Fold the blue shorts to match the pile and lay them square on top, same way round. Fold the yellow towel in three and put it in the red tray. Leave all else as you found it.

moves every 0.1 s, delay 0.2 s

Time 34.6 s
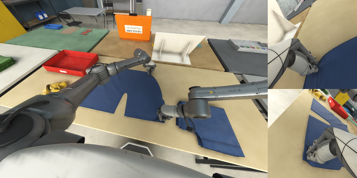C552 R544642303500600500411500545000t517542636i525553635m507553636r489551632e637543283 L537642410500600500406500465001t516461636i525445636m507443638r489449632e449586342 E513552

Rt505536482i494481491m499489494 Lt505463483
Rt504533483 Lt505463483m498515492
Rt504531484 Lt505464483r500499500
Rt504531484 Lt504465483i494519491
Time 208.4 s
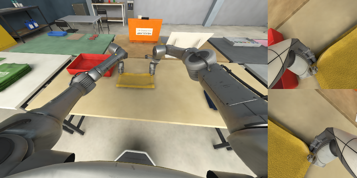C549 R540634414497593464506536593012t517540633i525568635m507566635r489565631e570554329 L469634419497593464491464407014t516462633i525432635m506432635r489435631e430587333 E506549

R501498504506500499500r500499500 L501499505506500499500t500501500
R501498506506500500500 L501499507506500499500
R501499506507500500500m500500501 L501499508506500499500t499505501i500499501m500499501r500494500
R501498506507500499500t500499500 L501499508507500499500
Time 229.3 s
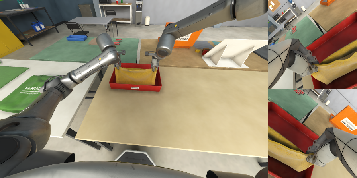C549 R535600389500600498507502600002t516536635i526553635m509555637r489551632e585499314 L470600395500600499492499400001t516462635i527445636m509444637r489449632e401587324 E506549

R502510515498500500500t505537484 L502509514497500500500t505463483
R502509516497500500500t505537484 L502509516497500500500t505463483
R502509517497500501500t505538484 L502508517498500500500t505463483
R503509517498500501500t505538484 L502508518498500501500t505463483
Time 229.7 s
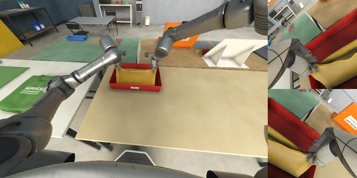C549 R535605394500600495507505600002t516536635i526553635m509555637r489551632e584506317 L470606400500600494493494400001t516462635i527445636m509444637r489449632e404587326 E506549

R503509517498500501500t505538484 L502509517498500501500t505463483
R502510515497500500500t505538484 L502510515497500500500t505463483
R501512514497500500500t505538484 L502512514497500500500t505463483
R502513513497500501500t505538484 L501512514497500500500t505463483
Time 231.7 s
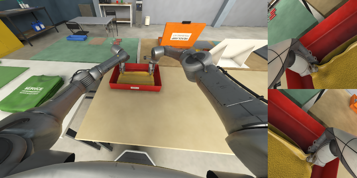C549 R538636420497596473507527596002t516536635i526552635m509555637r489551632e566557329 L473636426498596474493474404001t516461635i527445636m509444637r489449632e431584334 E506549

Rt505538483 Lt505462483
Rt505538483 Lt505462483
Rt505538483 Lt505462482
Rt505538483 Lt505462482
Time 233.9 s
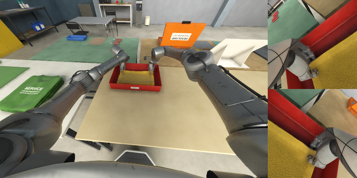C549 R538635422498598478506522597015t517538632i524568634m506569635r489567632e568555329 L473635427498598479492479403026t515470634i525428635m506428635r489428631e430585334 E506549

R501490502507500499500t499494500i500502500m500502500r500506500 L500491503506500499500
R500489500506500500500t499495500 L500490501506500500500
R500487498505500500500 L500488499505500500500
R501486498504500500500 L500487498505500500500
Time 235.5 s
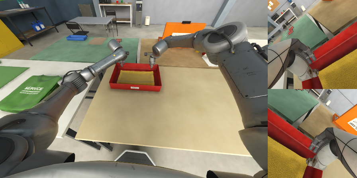C549 R538618424500600500506500600026t515530634i524571635m506572635r489572632e576533328 L473618429500600500492500400026t515470634i525428635m506428635r489428631e420584332 E506549

hold
hold
R501490491t499497500i500503500m500503500r500503500 L498489492t499504500i500497500m500497500r500496500
R502481485501501500500t499493500i500507500m500506500r500506500 L496481486501500500500t499507500i500493500m500493500r500493500
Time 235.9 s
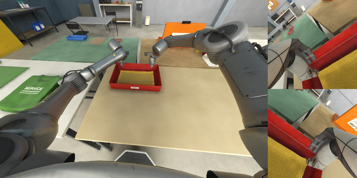C549 R538618424500600500506500600026t515530634i524571635m506572635r489572632e576532327 L473618430500600500492500400026t515470634i525428635m506428635r489428631e420584332 E506549

R502475481502501500500t498490500i500510500m500509500r500509500 L495476482t498510500i500490500m500490500r500490500
R501477480t498489500i500511500m500511500r500511500 L496478481501500499500t498511500i500489500m500489500r500489500
R502480480501500500500t498489500i500511500m500511500r500511500 L495480482501500499500t498511500i500489500m500489500r500489500
R503484480501500500500t498489500i500511500m500511500r500511500 L495484482501500500500t498511500i500489500m500489500r500489500
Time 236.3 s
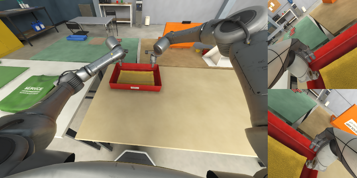C549 R539611418500600502507498600041t514522634i524579635m506579635r489580632e579524325 L471610425500600501492501400041t514478634i525420635m506420635r489420631e415584332 E506549

R503487480501500500500t498489500i500511500m500511500r500511500 L495486482t498511500i500489500m500489500r500489500e487497496
R504489479501500500500t498489500i500511500m500511500r500511500 L495489480501500500500t498511500i500489500m500489500r500489500
R503491478t498489500i500511500m500512500r500511500 L494491480t498511500i500489500m500489500r500489500
R504492477501500500500t498489500i500511500m500512500r500511500 L494493479t498511500i500489501m500489500r500489500
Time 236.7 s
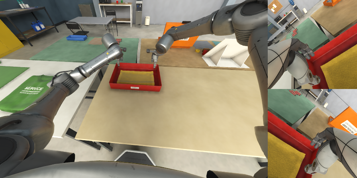C549 R540605411500600504507496600068t512509634i524593635m506593635r489594632e582513321 L469604417500600503493503400069t512491634i525406635m506407635r489406632e409583329 E506549

R504493477t498489500i500509501m500511500r500511500e508488492 L493493479501501500500t498511500i500489501m500488500r500489500
R504493477t498490499i500510500m500510500r500510499e512493493 L494493479t498510499i499494500m500489500r500491500
R505493477500500499500m500507500r500507499e512493492 L493493479i499495499r500493500
R505494476501499499500 L494494478500500500500i500497499
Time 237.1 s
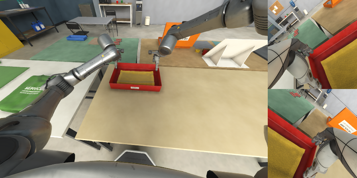C549 R542602402500600505507495600097t509495634i525607636m506607635r489608632e585505317 L467602409501600506492506400097t509506634i525392636m506392636r489392632e403585326 E506549

R505494475r500502500 L493494477501500500500
R505494475501500500500t500499500e513493491 L492494477
R505494475501500500500e518499492 L492494477501500500500
R507496475 L492494476
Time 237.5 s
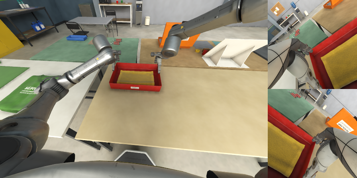C549 R543599393500600507506493600104t509490633i525612635m506613635r489613631e589499312 L464599401501600507492507401104t509510633i525388635m506387635r489387632e397586323 E506549

R507497474501500500500 L493495476501501500500
R507496474 L492496475
R506496473 L491496475
R507496472501499499500 L490496474500500500500
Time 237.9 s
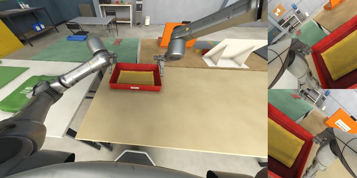C549 R546598383500600509506491599104t509490633i525612635m506613635r489613631e596497308 L460598391501600509491509401104t509510633i525388635m506387635r489387632e390588318 E506549

R507497472 L491496474501500500500
R508497472 L491497473
R508498471501500500500 L491498473501500500500e485499487
R508499471 L491498473
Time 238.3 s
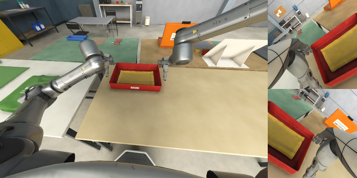C549 R549597372501599511505489599104t509490633i525612635m506613635r489613631e601494303 L456596381501599510491510401104t509510633i525388635m506387635r489387632e384589313 E506549

R509499470 L490498472501501500500
R508499472500500499500e510496489 L490498473
R505499481e504497494 L493500482
R502499492500500500500e500499499
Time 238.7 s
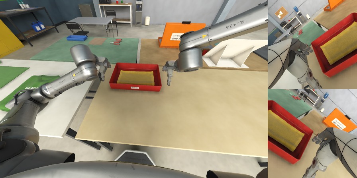C549 R552596361500599512505488599104t509490633i525612635m506613635r489613631e607492297 L452596370502599512490512401104t509510633i525388635m506387635r489387632e377589306 E506549

hold
hold
L501499499
hold
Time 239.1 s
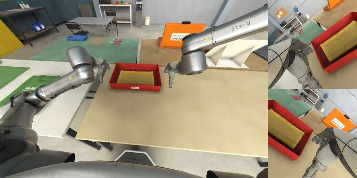C549 R553596358501599512505488599104t509490633i525612635m506613635r489613631e609491295 L451596368502599512490512401104t509510633i525388635m506387635r489387632e375590304 E506549

hold
hold
hold
L501499499
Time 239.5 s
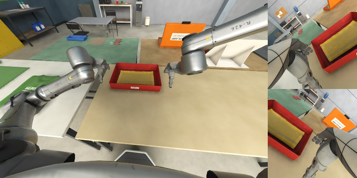C549 R553596358501599512505488599104t509490633i525612635m506613635r489613631e609491295 L451596368502599512490512401104t509510633i525388635m506387635r489387632e375590304 E506549

hold
hold
hold
hold
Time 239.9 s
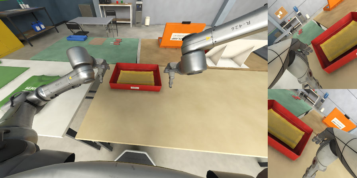C549 R553596358501599512505488599104t509490633i525612635m506613635r489613631e609491295 L451596368502599512490512401104t509510633i525388635m506387635r489387632e375589304 E506549

hold
hold
hold
hold
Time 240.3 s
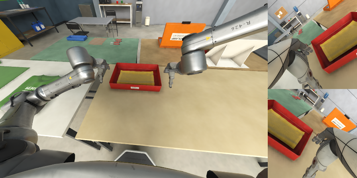C549 R553596358501599512505488599104t509490633i525612635m506613635r489613631e609491295 L451596368502599512490512401104t509510633i525388635m506387635r489387632e375589304 E506549

done
